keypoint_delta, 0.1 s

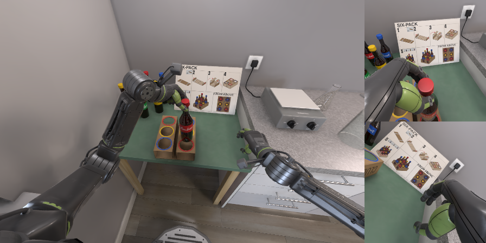R 265 493 357, -1 88 47, -1 -47 88, 44, tips 15 17 124, 24 76 125, 6 76 125, -10 40 66, -22 39 60. L 13 331 417, 58 82 1, 0 1 -100, 18, tips 15 -29 124, 23 -60 125, 6 -64 125, -10 -43 56, -22 -41 51. Base. Head 6 45. Camera 626, 0 71 71, 100 0 0

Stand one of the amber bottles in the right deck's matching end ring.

R500500500500497504500502496t500499500m500500500r500500501l500500500 L507499482500500508501500478t502481494i499509497m500509496r500500500l500500500 B500500500
